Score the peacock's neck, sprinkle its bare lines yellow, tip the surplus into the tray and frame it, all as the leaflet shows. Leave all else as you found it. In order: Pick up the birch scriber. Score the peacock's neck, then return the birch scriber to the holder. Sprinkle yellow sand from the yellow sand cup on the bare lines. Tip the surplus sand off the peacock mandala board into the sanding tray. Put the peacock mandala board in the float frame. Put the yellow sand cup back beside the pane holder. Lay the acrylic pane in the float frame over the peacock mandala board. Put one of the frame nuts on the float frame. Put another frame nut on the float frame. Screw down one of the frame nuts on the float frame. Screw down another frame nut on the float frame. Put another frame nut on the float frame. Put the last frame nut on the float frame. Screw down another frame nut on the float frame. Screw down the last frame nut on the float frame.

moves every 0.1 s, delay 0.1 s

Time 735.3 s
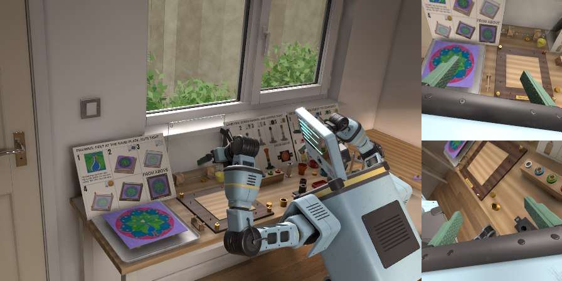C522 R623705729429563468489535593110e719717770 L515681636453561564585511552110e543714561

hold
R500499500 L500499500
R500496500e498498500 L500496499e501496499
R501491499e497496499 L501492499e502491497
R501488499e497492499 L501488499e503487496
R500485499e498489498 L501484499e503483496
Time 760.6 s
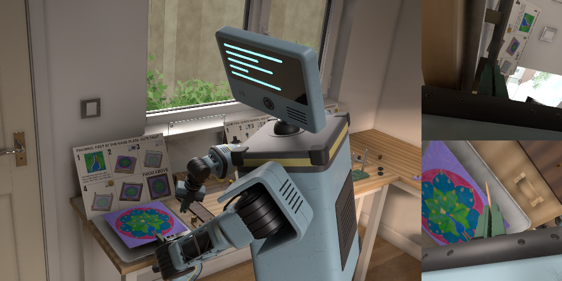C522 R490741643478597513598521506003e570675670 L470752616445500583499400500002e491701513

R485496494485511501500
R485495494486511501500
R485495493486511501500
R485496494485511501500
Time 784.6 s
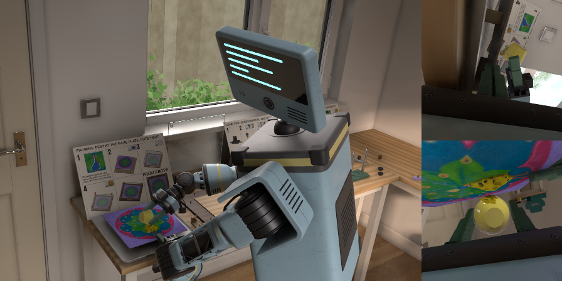C522 R455743627432547444564500423059e566695654 L470752616445500583499400500002e491701513

R499500502499500501500
hold
hold
hold
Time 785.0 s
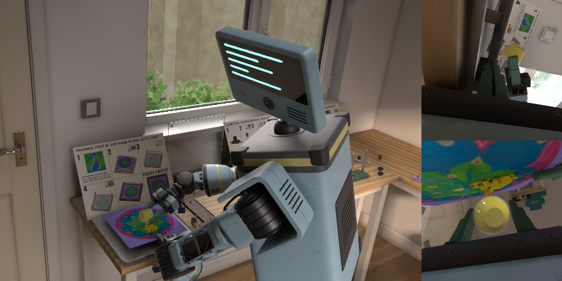C522 R455743628431546443564500423059e566695654 L470752616445500583499400500002e491701513

hold
hold
hold
hold
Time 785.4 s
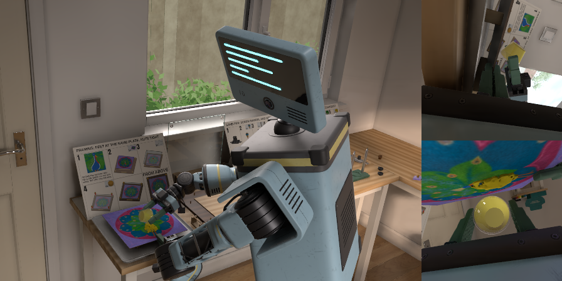C522 R455743628431546443564500423059e566695654 L470752616445500583499400500002e491701513

R501496500504500495500
R502493500508500490500e494476519
R502490502510500488500e490468521
R505492502511500486500e488469517
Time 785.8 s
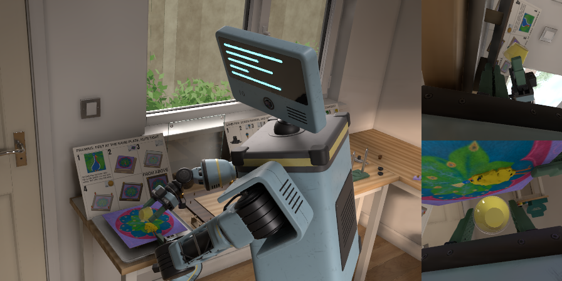C522 R455740628437558448564500423059e564687660 L470752616445500583499400500002e491701513

R506490505513498486500
R509493507513497486500
R512495511513495487500
R516497514513493488500
